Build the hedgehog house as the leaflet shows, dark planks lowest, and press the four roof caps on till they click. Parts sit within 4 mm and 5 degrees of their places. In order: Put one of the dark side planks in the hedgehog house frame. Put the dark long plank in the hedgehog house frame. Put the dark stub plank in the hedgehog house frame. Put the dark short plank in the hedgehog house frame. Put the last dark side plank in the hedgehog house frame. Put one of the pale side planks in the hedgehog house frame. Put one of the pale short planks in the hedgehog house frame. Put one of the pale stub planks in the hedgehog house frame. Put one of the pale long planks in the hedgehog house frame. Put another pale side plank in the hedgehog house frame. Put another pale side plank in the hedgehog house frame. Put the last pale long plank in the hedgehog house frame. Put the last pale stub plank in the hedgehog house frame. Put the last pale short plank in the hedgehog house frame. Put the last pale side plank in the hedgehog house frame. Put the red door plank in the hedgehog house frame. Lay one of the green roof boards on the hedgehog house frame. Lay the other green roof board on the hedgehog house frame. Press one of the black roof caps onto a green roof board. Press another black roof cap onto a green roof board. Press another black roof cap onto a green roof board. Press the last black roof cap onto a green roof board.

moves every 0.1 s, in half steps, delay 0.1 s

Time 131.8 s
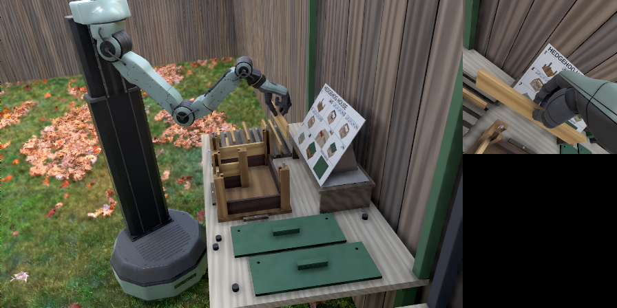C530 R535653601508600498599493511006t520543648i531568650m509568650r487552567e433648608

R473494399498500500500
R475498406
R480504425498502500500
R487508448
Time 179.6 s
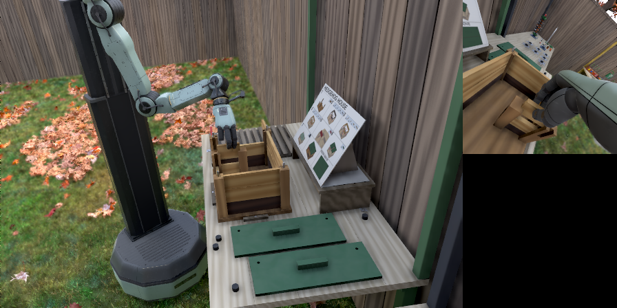C530 R483670573501600493511493401006t520544648i531569650m509569649r487551567e392636620

R500540502t503522492i498488496m499490496
R500540500t501508498i499496499m500496499
R500530500t500499500i499500500m500500499
R500516500i500501500m500501500
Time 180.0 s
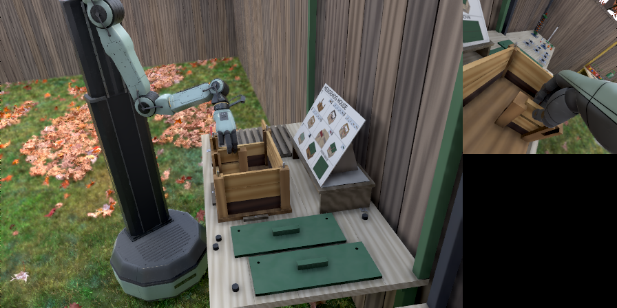C530 R483678573500600493511493401007t520543649i531569650m509569650r487551567e391637621

R500506500
Rt500500499i500501500m500501500
Rt500499499i500502499m500502499
R500496500i500502499m500502499
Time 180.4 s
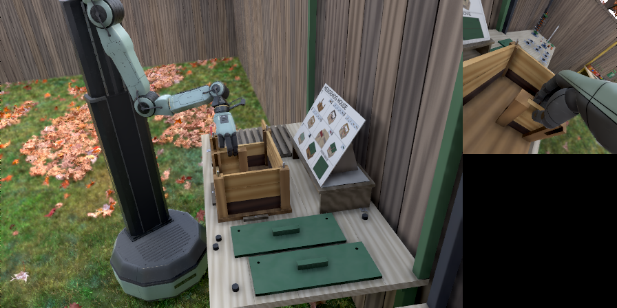C530 R483679573501600493511493401011t520541648i531571650m509571650r487551567e391637621

R500480502t500499500
R499462506500496500500m500500501r500499503
R497456524500486500500t500499501r500499506
R494460544500476500500m500500501r500499506
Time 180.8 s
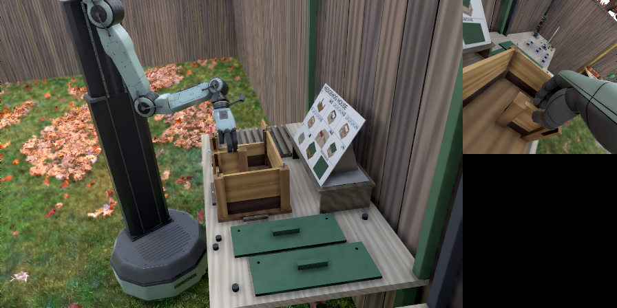C530 R483673574501600493514493401013t519540648i531573649m509573649r487551569e391637621

R492478555500468500500r500499507
R492496559500464500500r500499506
R492510561500464500500i499500501r500499505
R494514562500464500500
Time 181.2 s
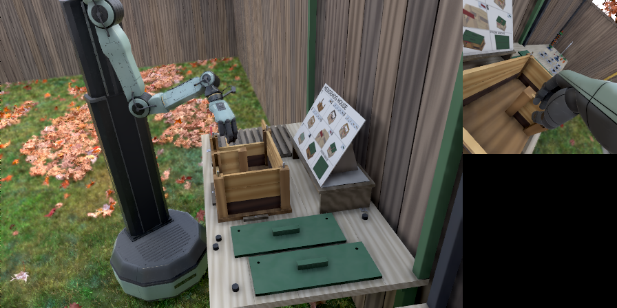C530 R481670588503600493541492409014t519539649i531573650m509573650r487549578e380639624

R493516564502464500500
R492516561502464500500
R492516561502464500500
R493516564502464498500
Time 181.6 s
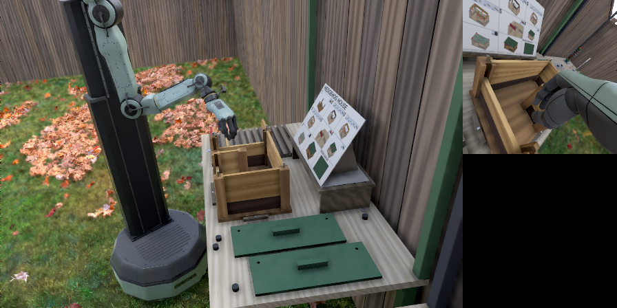C530 R479674603504600494565493424014t519539649i530573650m509573650r487549579e370639625

R492520561502464498500
R492522561502464500500
R494528562502464500500
R494536562502464500500
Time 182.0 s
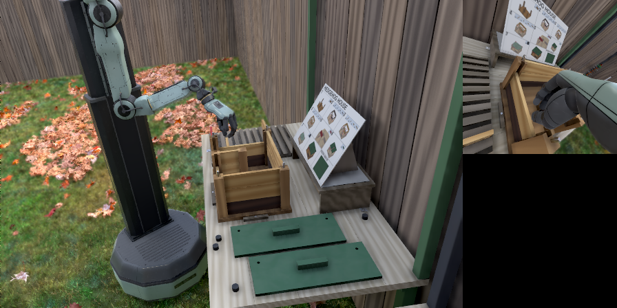C530 R478679617505600496583493445014t519539649i530573650m509573650r487549579e363639624

R494540562502464498500
R492542561502464498500
R492544561502464500500
R492546561502464500500
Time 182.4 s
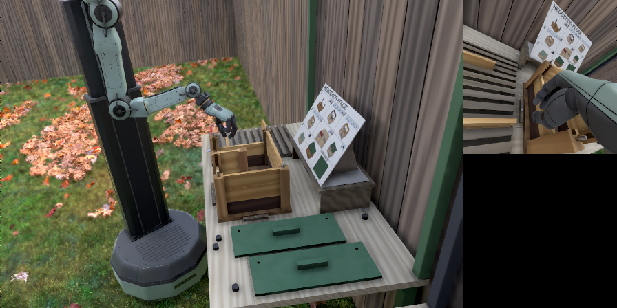C530 R476687629507600497594493467014t519539649i530573650m509573650r487549579e358639623

R494546562502464500500
R494546562502464500500
R494550562502464500500
R494554558502466500500
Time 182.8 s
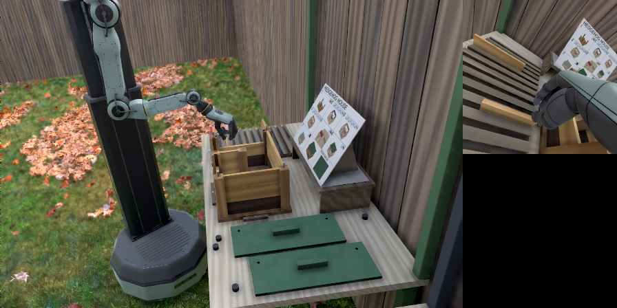C530 R475697643506600499600494494014t519539649i530573650m509573650r487549579e357639622

R497556540502476498500
R497556522502486498500
R499546510
R500532502
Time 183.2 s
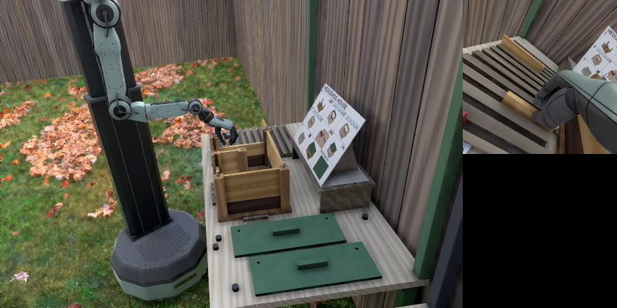C530 R474710651507600501599493511014t519539649i530573650m509573650r487549579e358639622

R500516500500500500500
hold
R500500500
hold
Rt500502500i500497500m499498500
R500502500t500505500i500494500m499495500
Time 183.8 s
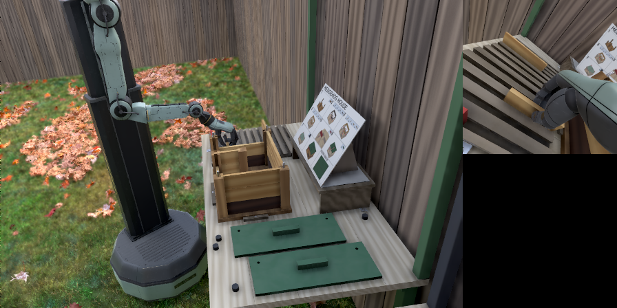C530 R474712651507600501599493511014t519539649i530573650m509573650r487549579e359639622

Rt500505500i500494500m500495500
R500502500t500501500i500498500m500495500
Rt501511496i499494497m500496497r500500499
Rt503523492i498489495m499491495r500500496
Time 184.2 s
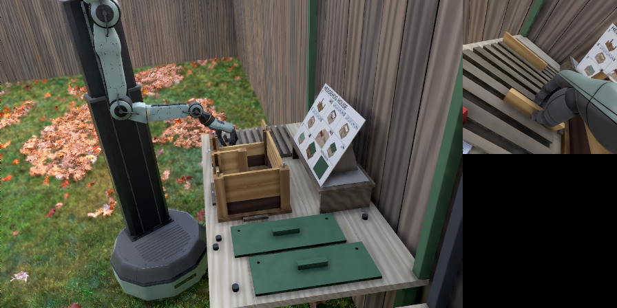C530 R474712651507600501599493511009t519541649i531569651m508569651r487549579e359639622

R500498500t504532487i497485494m499488493
R500484498t504530488r500500496
R500468498i497484494m499486494r500500497
R499452496r500500497
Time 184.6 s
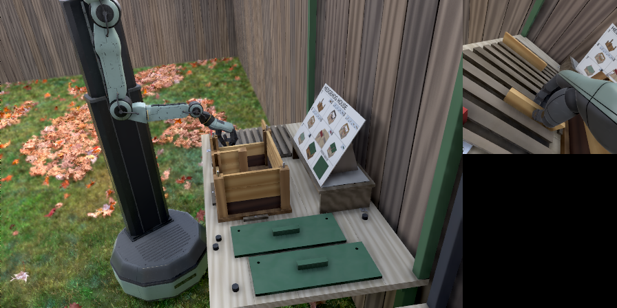C530 R474711651507600501599493511006t519543648i530568650m508569649r487549575e359639622

R499440492r500501497
R501424480
R499410465m499487493r500501497
R498406455
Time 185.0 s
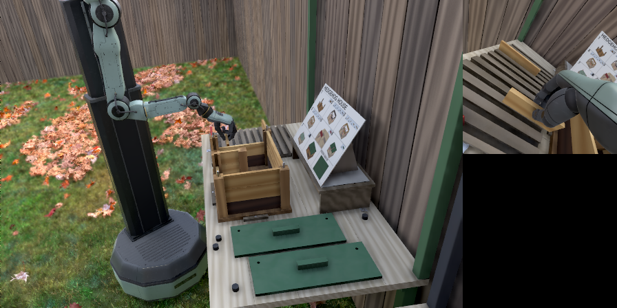C530 R474695648507600501599493511006t519543649i530568650m508568650r487550571e355638622

R497408449r500501497
R496416439498500502500
R498426429496500501500
R497434419
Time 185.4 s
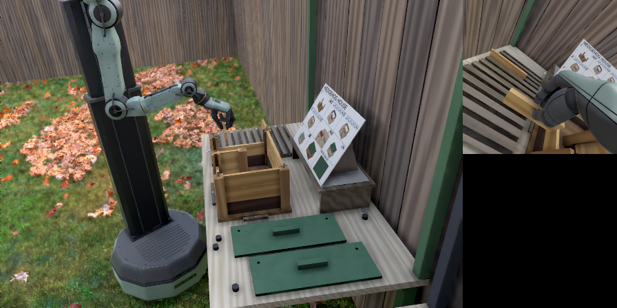C530 R473675635507600500599493511006t519543649i530568650m509568650r487551568e355638625

R496440413
R496444409496500499500
R497448407
R495456404496500501500
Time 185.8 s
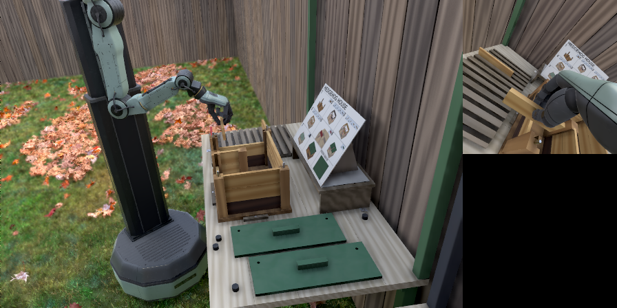C530 R472662616508600499599492511006t519543649i530568650m509568650r487551568e361639627

R498462401
R496472398
R494478394496500501500
R494486394
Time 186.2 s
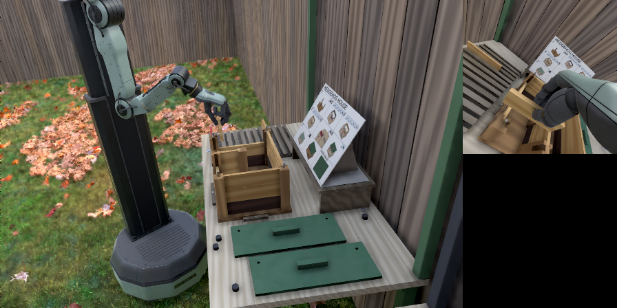C530 R471655597508600498599493511006t519543649i530568650m509568650r487551568e369639624

R496494395496502499500
R496502395
R494502396496500501500
R494502398
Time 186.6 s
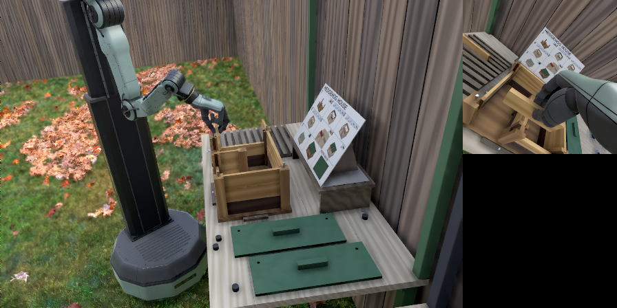C530 R469654573508600496599492511006t519543649i530568650m509568650r487551568e377638617

R495502404496500499500
R496500425
R497500447
R498500473
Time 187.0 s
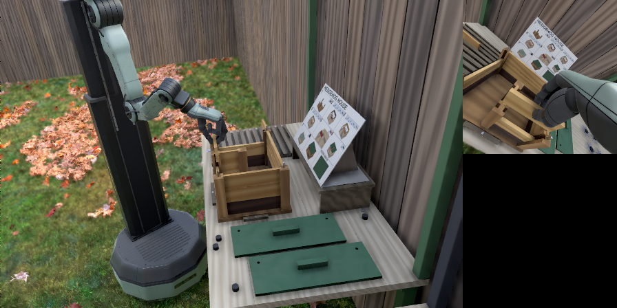C530 R468654551508599494599493512006t519543649i530568650m509568650r487551568e385636605

R499500492
hold
hold
R500514500498502502500
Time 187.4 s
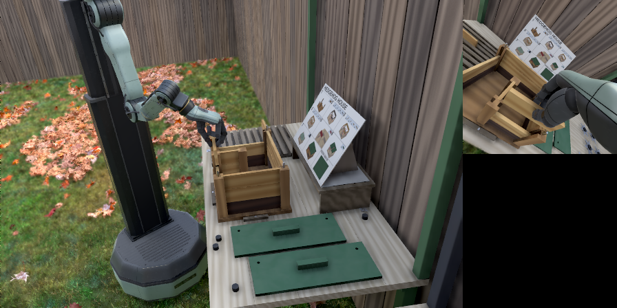C530 R468654549508599493599493512006t519543649i530568650m509568650r487551568e385636604

R500530500499502504500
R502534500
R502530500
R500524500
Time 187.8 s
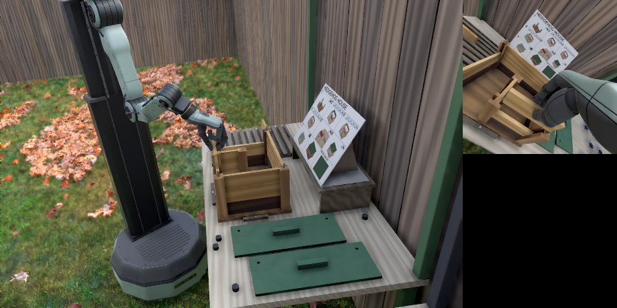C530 R468660549506600493599495511006t519543649i530568650m509568650r487551568e384636606

R498520502
R497514504
R499508506
R500508502504500501500
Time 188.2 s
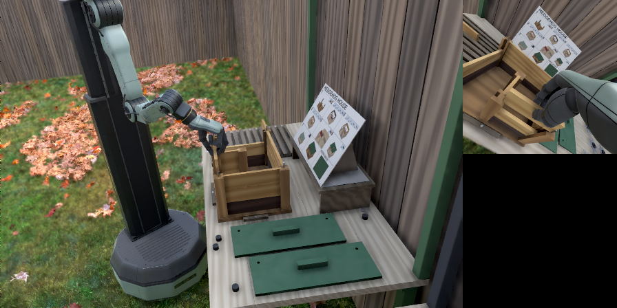C530 R468664549506600493599495511006t519543649i530568650m509568650r487551568e383637607

R501510496510500501500
R501514492512500502500
R501516492510500501500
R501520496
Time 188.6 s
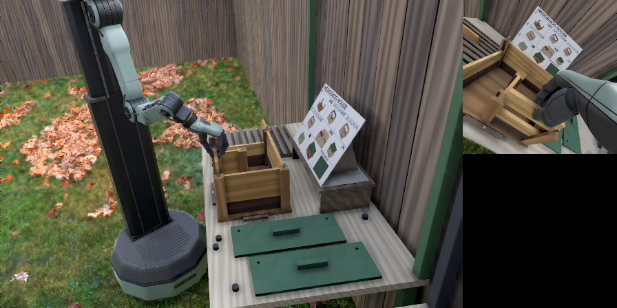C530 R468667548505600500599495510006t519543649i530568650m509568650r487551568e384636604

R500520498
R500512498t505530487i498485494r500501499
hold
hold
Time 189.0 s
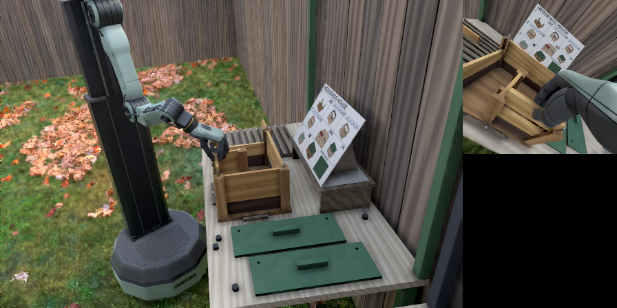C530 R468670548505600501599495510006t520543648i531568650m509568650r487551568e384636604

R498500500
hold
hold
R500520500
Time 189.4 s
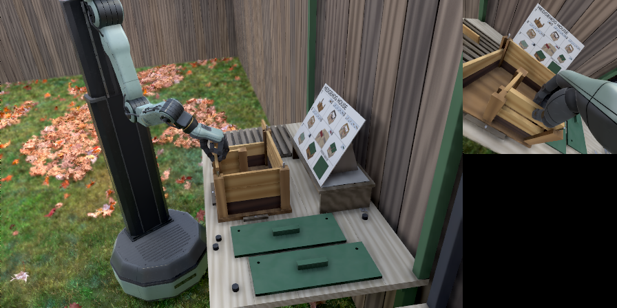C530 R468671548505600501599495510006t520543648i532568650m509568650r487552567e384636604

R500540500t503523492i497489496m498489495
R500540500t501508498i499496499m499496499
R500530500t500499500i501500500m501500500
R500516500i500501500m501501500
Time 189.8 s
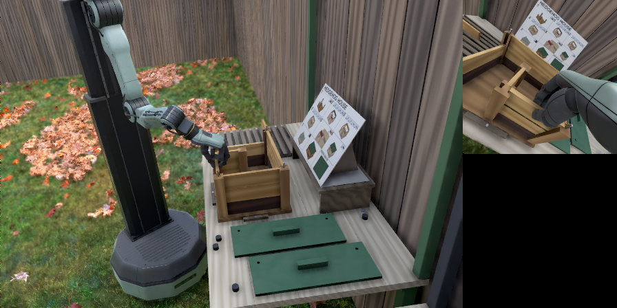C530 R468678548505600501599495510007t520542649i531569651m508569650r487552567e383636605

R500504500500500498500t500500499
Ri500501500m500501500
Rt500498499i500503499m500503499
R500496500t500497500i500503499m500504499
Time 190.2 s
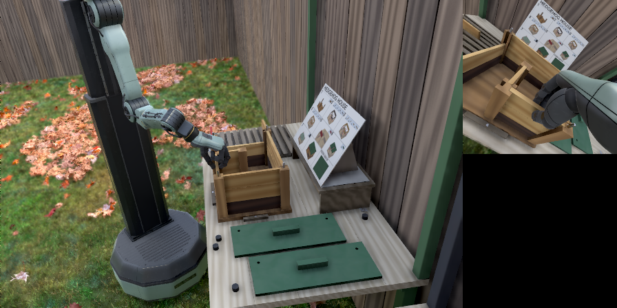C530 R468679548506600501599494510011t520540648i532571650m509571650r487552567e383636606

R500478502
R503460508t500500501i500502500m499501500r500498505
R515452534i500501500r500497507
R526456562r500497509
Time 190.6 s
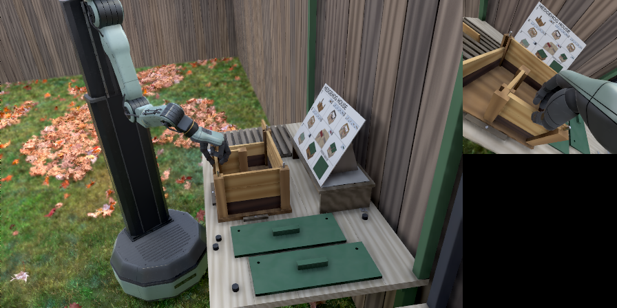C530 R469672551506600501599494510016t520539649i531573650m509574649r487550571e383637607

R535474586r500499507
R539492598r500500505
R540502602r500500503
R540504602
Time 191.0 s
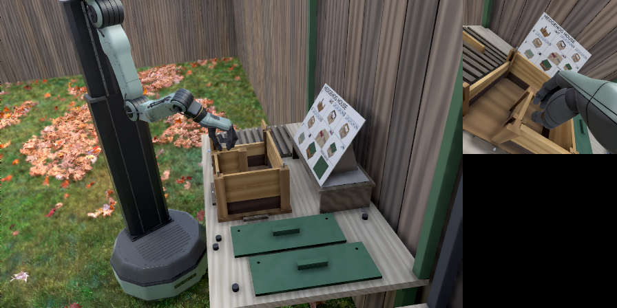C530 R477669569505600501599495510015t520539649i531574650m508574649r487549578e382638612

R541510600
R541518600
R539524600
R539530598
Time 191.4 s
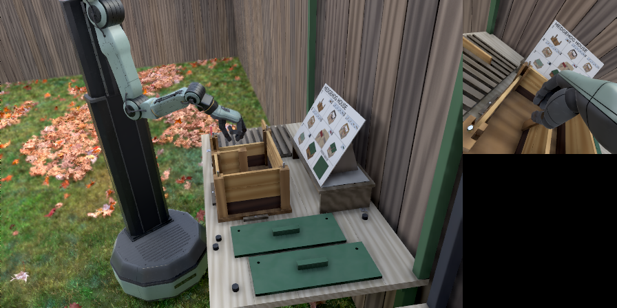C530 R486671592505600501599495510015t520539649i531574650m508574649r487548579e379638619

R539530596
R539530596
R539530598
R541530599
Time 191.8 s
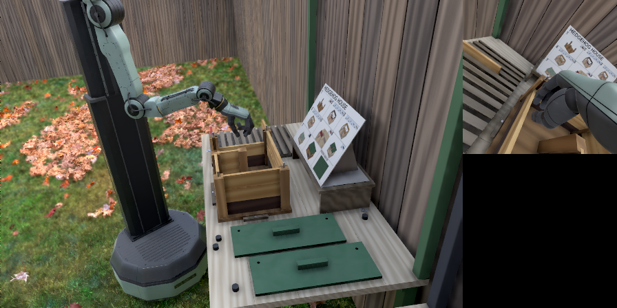C530 R495678614505600501599495510015t520539649i531574650m508574649r487548579e379639622

R541530599500500498500
R539530596
R541530597
R541530597
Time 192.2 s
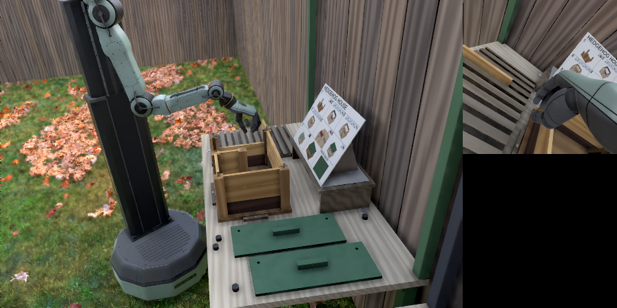C530 R505686638505600500599495510015t520539649i531574650m508574649r487548579e386638626

R541530599
R539530598
R539530596500500498500
R541530597
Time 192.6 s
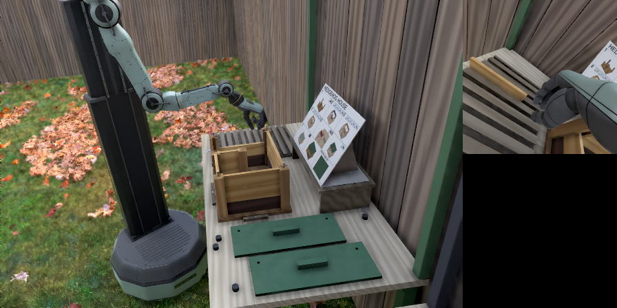C530 R512692658506600500599494510015t520539649i531574650m508573649r487548579e394636630

R541528597
R539528596
R536530588
R533530579
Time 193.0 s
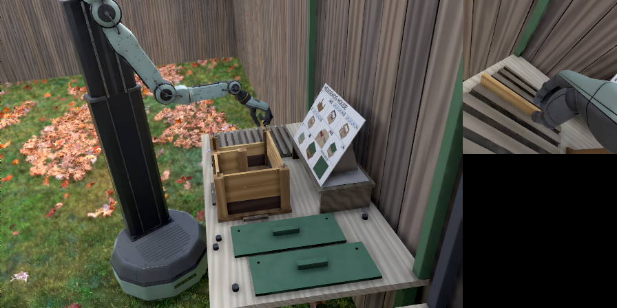C530 R522699682506600500599494510015t520539649i531574650m508573649r487548579e411628642

R528536562
R519544539
R509546519
R505540505
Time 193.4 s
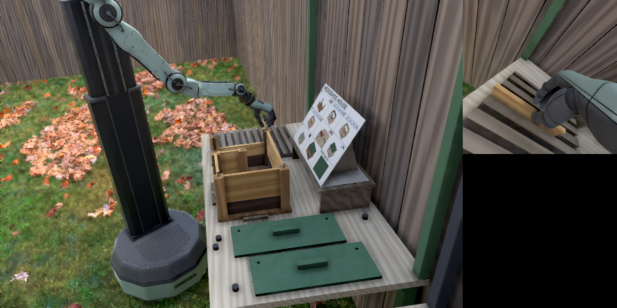C530 R526709693506600500599494511015t520539649i531574650m508573649r487548579e421620650

R502526498
hold
R500502498
hold
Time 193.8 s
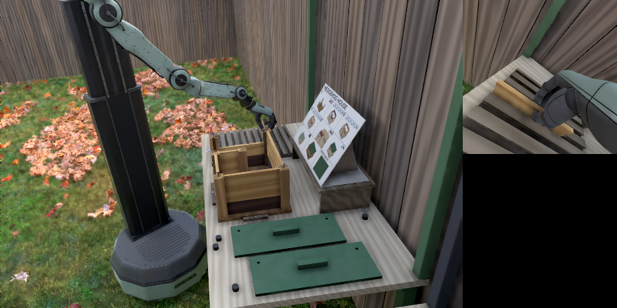C530 R527712693506600501599494510015t520539649i531574650m508573649r487548579e424619651

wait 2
Rt500502500
Rt500506500i499496501m500496501
R500502500
Rt499506500i499495500m500495500
